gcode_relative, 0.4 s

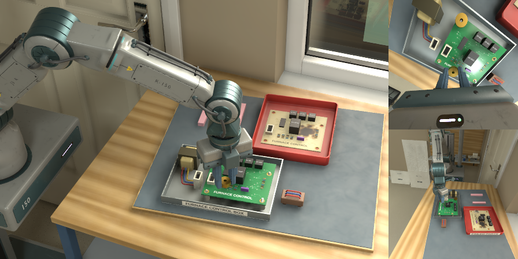R 646 55 78, -1 -1 -100, 74 67 -1, 22. Base. Camera 1000 -872 1122, -31 68 -67, 93 37 -5

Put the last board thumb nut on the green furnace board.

G91 G1 X56.3 Y2.7 Z0.6 A0.0 B-0.1 C41.4 S17.5
